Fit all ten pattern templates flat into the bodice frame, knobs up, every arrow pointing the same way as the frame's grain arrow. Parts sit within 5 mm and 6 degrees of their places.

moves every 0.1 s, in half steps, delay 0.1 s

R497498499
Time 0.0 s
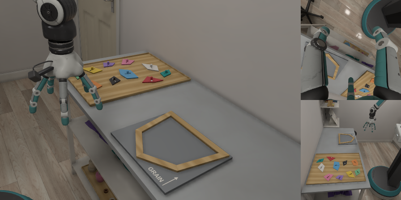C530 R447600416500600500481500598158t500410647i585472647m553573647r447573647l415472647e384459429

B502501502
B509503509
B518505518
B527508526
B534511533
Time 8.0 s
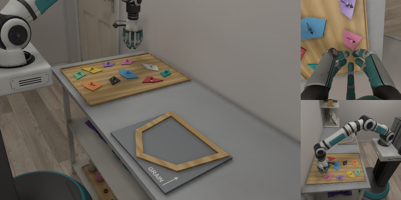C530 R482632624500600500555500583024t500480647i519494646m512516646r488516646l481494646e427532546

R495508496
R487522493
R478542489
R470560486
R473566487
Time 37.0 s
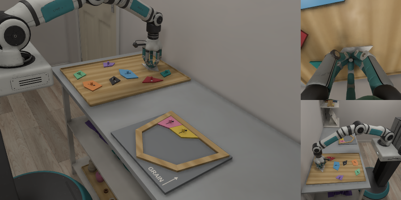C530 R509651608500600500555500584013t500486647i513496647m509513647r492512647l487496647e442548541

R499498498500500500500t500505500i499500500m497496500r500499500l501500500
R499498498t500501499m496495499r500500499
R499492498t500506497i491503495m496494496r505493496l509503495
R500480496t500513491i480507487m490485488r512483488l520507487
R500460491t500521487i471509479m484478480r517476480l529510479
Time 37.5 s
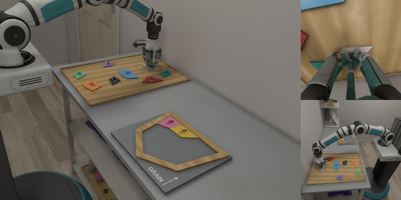C530 R509651608500600500555500584009t500488647i512496647m507510648r492511647l488496647e442548541

R499448480500504500500t500522485i470510476m483477477r518475477l530510476
R499446455500508500500t500521486i470509477m483477478l529509477
R500454428500514500500i471509477
R500468407500520500500
R499484396500522500500m484477479
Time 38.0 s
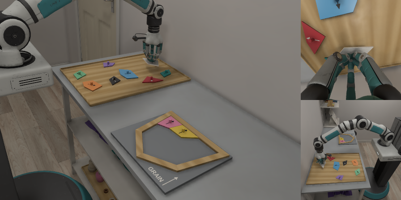C530 R509639597500600500561500579006t500490646i510497647m506509646r494509646l490497647e440531533

R499494392500524500500
R499496392500524500500
R499498392498524501500
R499498392498524501500
R499498392500526500500
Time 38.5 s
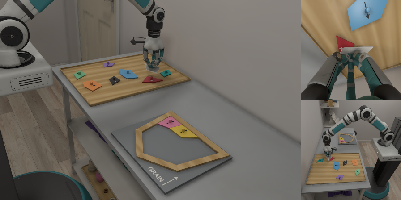C530 R509638568500600500577500564006t500490646i510497647m506509646r494509646l490497647e439517519

R499498392500526500500
R499498392498524501500
R500498394498524501500
R498498394500524500500
R498498394500526500500
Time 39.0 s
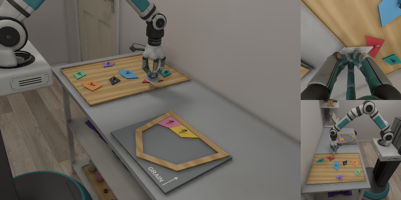C530 R509638540500600500590500544006t500490646i510497647m506509646r494509646l490497647e437509506

R499498392500526500500
R499498392500524500500
R497498393498524501500
R500498394498524501500
R500498394498524501500
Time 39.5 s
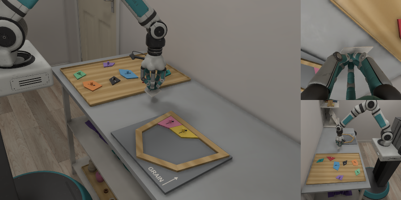C530 R509638515500600501597500525006t500490646i510497647m506509646r494509646l490497647e437506496

R498498394500524500500
R497498393499526498500
R497498393497526499500
R498500394498524501500
R498502394500524500500
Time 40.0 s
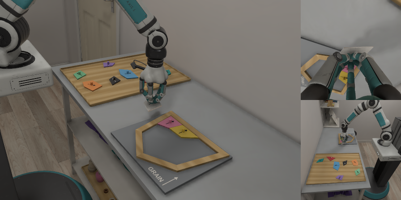C530 R509638483500600500600500500006t500490646i510497647m506509646r494509646l490497647e436504481

R498508394500524500500
R499514396498524501500
R499520408498520501500
R498522424499514498500
R497518452499508498500
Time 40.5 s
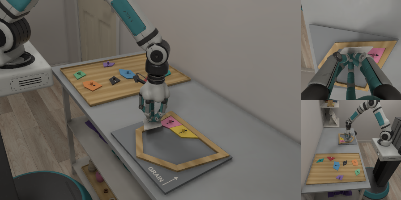C530 R509642457499600501598501479006t500490646i510497647m506509646r494509646l490497647e439507470

R499510478499504498500
R499502494
R497498499
hold
Ri471508478
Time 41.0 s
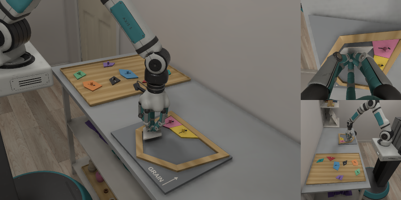C530 R509644452500600500597500477006t500490646i510497647m506509646r494509646l490497647e440508468

hold
hold
R496498502
R497500504
hold
R498498501
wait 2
R498506501500498500500
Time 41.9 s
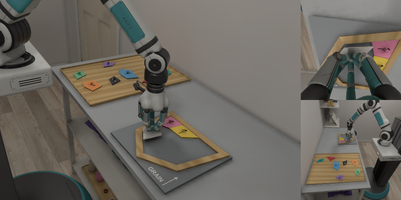C530 R509644453500600500597500477006t500490646i510497647m506509646r494509646l490497647e440508468

R498514501500494500500
R498518501
R498516501
R498514501
R497510499
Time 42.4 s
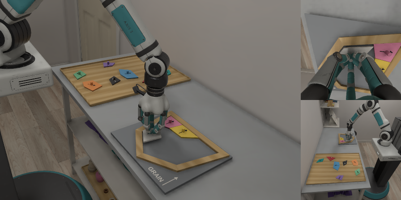C530 R509648453500600500598500479006t500490646i510497647m506509646r494509646l490497647e442511468

R495504503
R493502504
hold
hold
hold
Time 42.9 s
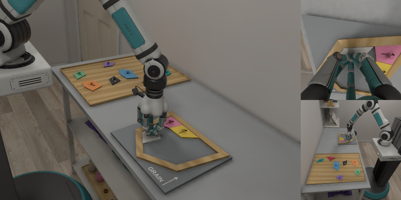C530 R509649453500600500598500479006t500490646i510497647m507509646r494509646l490497647e442511468

hold
R496500502t500511493i484504490m491488490r509486490l516505490
Rt500499500i499500500m500499500r500499500l501500500
Ri501500500m500501500r500501500l499500500
R497502499
Rt500500499i500500499m500500499r500500499l500500499
R497498499t500499499i501500499m500500499r500500499l499500499
R497488499t500495499i504498499m503503499r497503499l496498499
R496476502t500491500i509497499m505507499r495506499l491497499
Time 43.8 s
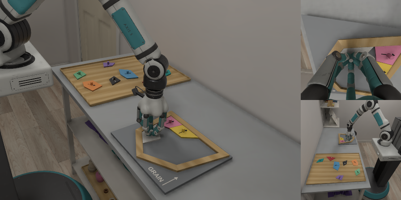C530 R509649453500600500598500479011t500487646i513496647m508511646r492511647l487496647e442510468

R498456508t500493501i507497500m505507500r495506500l493497500
R498440517500504500500m503504501r497504501
R497432540500510500500i501500501m501501501r499501501l499500501
R497436567500516500500
R498452590500524500500m499499500
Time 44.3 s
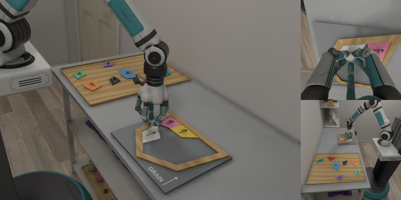C530 R508638458500600500597500476026t500479647i520493647m513517646r488517647l480493646e436505471

R499472600500528500500
R498488603501530502500
R498494603501532502500
R496498604500532500500
R497498606502530499500
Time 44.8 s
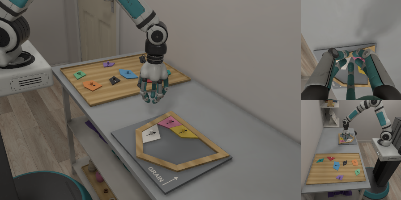C530 R508631486500600499586500449025t500479647i519494647m512516646r488517647l481494647e432501485

R496498604502530499500
R498498603502532499500
R498500603502532499500
R498498603502532499500
R498498603500532500500
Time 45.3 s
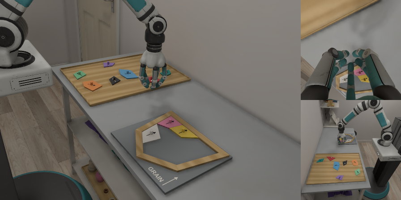C530 R508631515500600500568500427025t500479647i519494647m512516646r488517647l481494647e433503496

R498498603500532500500
R498500603502530499500
R498498603503530501500
R498498603503532501500
R497498601502530499500
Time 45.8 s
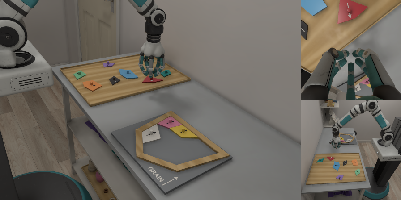C530 R508631543500600500545500411025t500479647i519494647m512516646r488517647l481494647e435508508

R497498588502524499500
R497498572502518499500
R498498544500512500500
R500498521500506500500
R500498504
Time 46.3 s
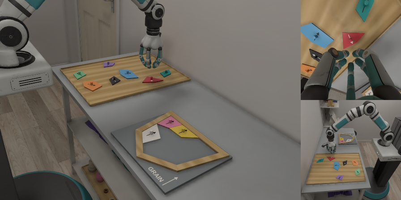C530 R507631562500600499528499404025t500479647i519494647m512516646r488516647l481494647e435512516

hold
hold
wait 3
R500498496
R502498495
hold
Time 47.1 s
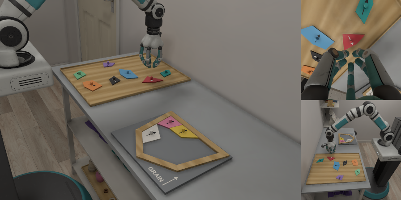C530 R507631562500600500528500404025t500479647i519494647m512516646r488517647l481494647e436512516

hold
hold
R500514504
R502532512
R506554520
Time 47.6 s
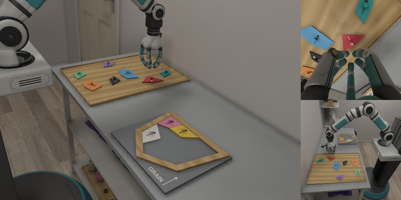C530 R508634563500600500528500404025t500479647i519494647m512516646r488517647l481494647e437515517

R508568523
R506570520
R502560512502500499500
R499538503
R499518498
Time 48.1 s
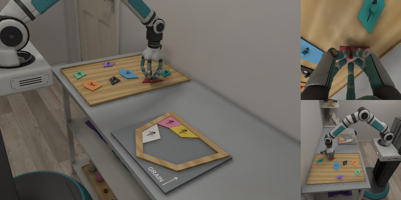C530 R509650568500600500528500404025t500479647i519494647m512516646r488517647l481494647e443525523

R499506498
hold
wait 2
Rt500504500i496501500m498497500r502497500l504501500
Rt500506500i494502500m497496500r503496500l505501500
R500498500t500506500r503495500l506502500
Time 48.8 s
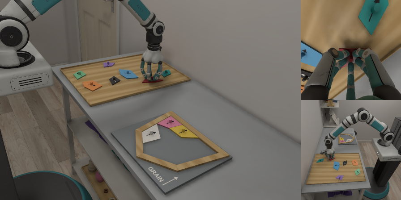C530 R509651568500600500528500404022t500481647i518494647m511515647r489516647l482494647e443525523

Rt500506500i494502500m497496500r503495500l506502500
Rt500506499i494502499m497496500r503495499l506502499
Rt500506499i494502499m497496500r504495499l506502499
Rt500506499i498501499m497495499r501499499l506502499
Rt500505497i492502495m496494496r505494496l508502496
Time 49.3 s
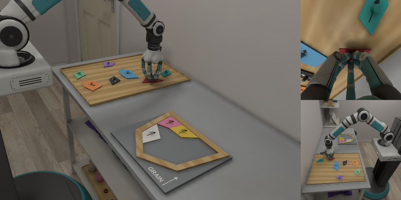C530 R509651568500600500528500404009t500488647i512496648m508511647r492511648l488496648e443525523

R500490496t500512491i481506487m489485487r511484487l518506487
R500478496t500519486i472509478m483477478r517476479l527509478
R501460493500498500500t500520486i471509478m483476478r517476478l528509477
R500450487500492500500i472509478m484477479
R503446467500482500500r517477479l527509478
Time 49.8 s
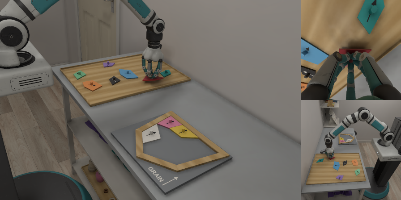C530 R510646568500600500529500404006t500490646i510497646m507509646r493509646l490497646e441521521

R504454448500472500500t500519487
R507470433500464500500
R510486425500462500500
R510494420500460500500
R510496420500460500500
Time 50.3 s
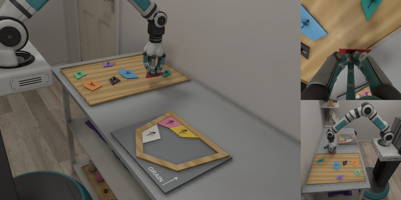C530 R511638552500600500555500417006t500490646i510497646m507509646r493509646l490497646e439514512

R508498421500460500500
R509498423498460501500
R509498423498460501500
R508498421500460500500
R508498421500460500500
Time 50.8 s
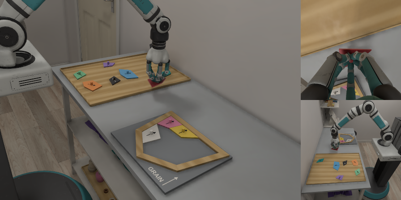C530 R514638534500600500580500440006t500490646i510497646m507509646r493509646l490497646e440511504

R508498421500460500500
R509500423500460500500
R509498423500460500500
R508498421497460499500
R508498421497460499500
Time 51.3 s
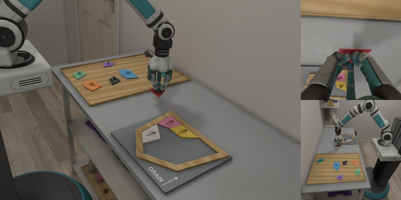C530 R517638511500600501597500476006t500490646i510497646m507509646r493509646l490497646e441509493

R509498423500460500500
R509498423500460500500
R509498423500462500500
R509498423500460500500
R509498423500460500500
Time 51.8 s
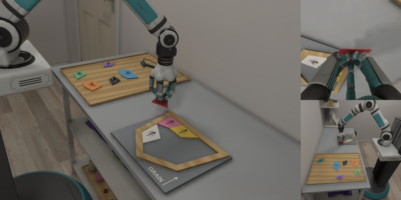C530 R519638492500600500600500509006t500490646i510497646m507509646r493509646l490497646e442509486

R507498424499460498500
R507500424499460498500
R507502424498460501500
R507508424498460501500
R508514426500460500500
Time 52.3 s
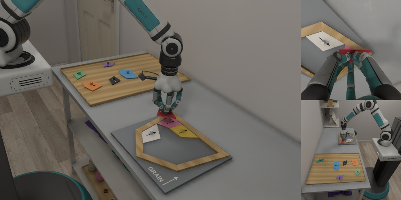C530 R522638470500600500588500548006t500490646i510497646m507509646r493509646l490497646e444511475

R507520433499464498500
R505522445499470498500
R502516465500480500500
R500510484500490500500
R497504495
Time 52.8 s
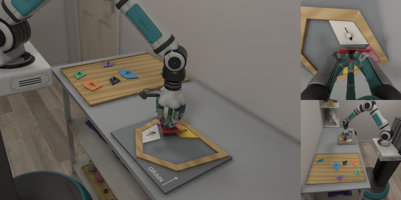C530 R524643456500600501572500569006t500490646i510497646m507509646r493509646l490497646e447515469

R497500499
Ri473509479m483477478
hold
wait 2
R496498502500498500500
R495498503
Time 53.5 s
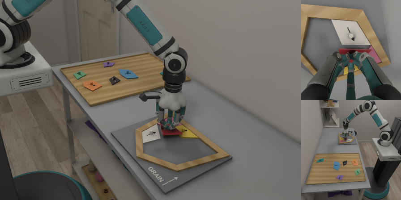C530 R524644455500600500572500570006t500490646i510497646m507509646r493509646l490497646e447515469

hold
R498496501
hold
hold
R498508501
R498516501500502500500t500518488m483477479l527510477
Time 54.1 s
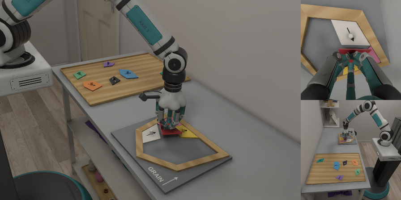C530 R524644456500600500571500570006t500490646i510497646m507509646r493509646l490497646e447515470

R498520501
R497518499
R497514499
R496508500
R497504504
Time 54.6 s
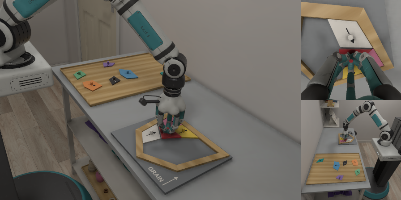C530 R524649456500600500572500570006t500490646i510497646m507509646r493509646l490497646e449518469

R497502506
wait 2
R498498501
hold
Rt500514491i479507485m487482485r513482485l522507484
Rt500505498i492503496m495493496r505494496l508503496
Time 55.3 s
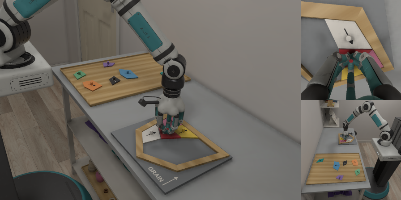C530 R523650457500600500572500570006t500490646i510497646m507509646r493509646l490497646e450518470

R497500499t500499500i501500500m500501500r500501500l499500500
hold
Rt500499499m500500499r500500499
Ri500500499m500500499r500500499l500500499
R498498501t500497499i502499499m501502499r498502499l497499499
R498488501t500493500i507497500m504505500r496506500l492497500
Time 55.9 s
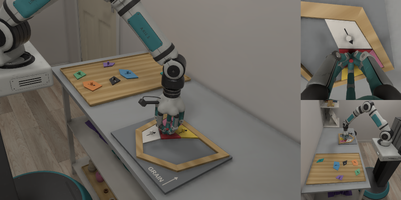C530 R523650457500600500572500570011t500488646i512496647m508511646r492511646l488496646e450518470

R498474501t500493501i509497500m505507500r495507500l491497500
R497454506i506498501m503504501r497504501l494498501
R498438517
R502430542t500499500
R505434570500498500500i499500500l501500500
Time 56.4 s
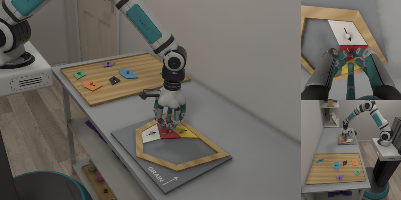C530 R523640459500600500572500569025t500480647i520494647m512517647r488517646l480494647e445512472

R506452592l501500500
R504470602
R504486606500498500500
R506494605
R506498605
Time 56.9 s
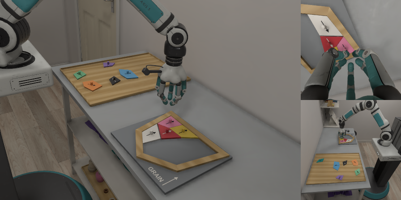C530 R525631485500600500571500571025t500480646i519494647m512517647r488517647l481494647e442509484

R506498605502498499500
R506500605
R506498605500498500500
R506498605500498500500
R507498607
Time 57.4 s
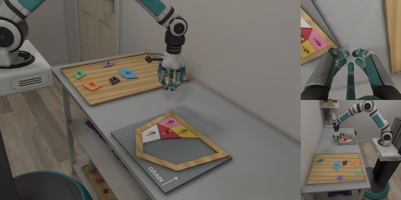C530 R527631513500600499570501572025t500480646i519494647m512517647r488517647l481494647e444513497

R506498605502498499500
R506498605
R508498604502498499500
R508500604
R506498605501498502500
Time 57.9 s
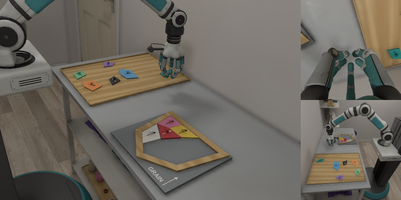C530 R530631542500600500569500573025t500480646i519494647m512517647r488517647l481494647e447520509

R506498605
R508498604502498499500
R507498603
R505498604502498499500
R506500601
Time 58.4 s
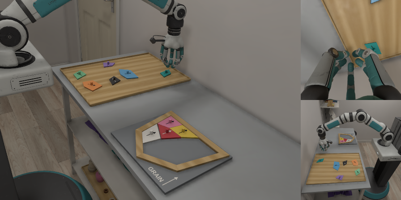C530 R532631568500600500568501574025t500480646i519494647m512517647r488517647l481494647e449531520

R508500591502498499500
R505498574
R502496546
R501498520
hold
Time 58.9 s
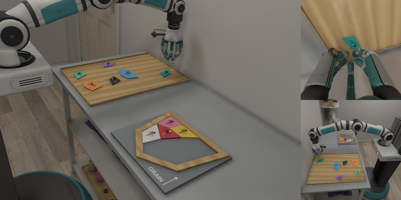C530 R533631590500600500567500574025t500480646i519494647m512517647r488517647l481494647e452550532

R499498498
hold
hold
hold
R498498496
R496506497
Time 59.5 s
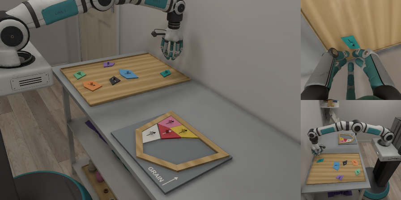C530 R533631591500600500567500574025t500480646i519494647m512517647r488517647l481494647e452550532

R492520498
R486542496
R482562496
R484570495
R486566496
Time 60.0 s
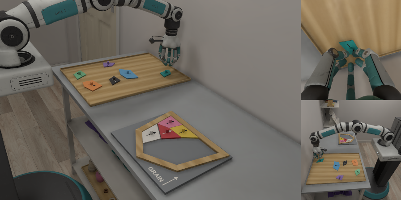C530 R530642591500600500567500575025t500480646i519494647m512517647r488517647l481494647e451550532

R494548497
R496528497
R499510498
hold
hold
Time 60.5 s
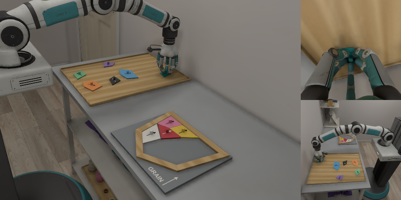C530 R529651591500600500567500575025t500480646i519494647m512517647r488517647l481494647e452554533

hold
R500498496
hold
R501498493
hold
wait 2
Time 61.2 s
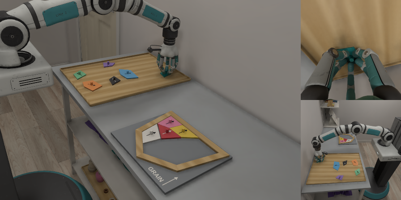C530 R530651590500600500567500574025t500480646i519494647m512517647r488517647l481494647e452554533

Rt500502500i498501500m499498500r501499500l502501500
R497498499t500504500i495502500m497496500r503496500l505502500
Rt500504500m497496500
Rt500504500i495502500m497496500r503496500l505502500
Rt500504500i495502500m497495500r503496500l505502500
R498498496t500504500i495502500m497495500r503496500l505502500
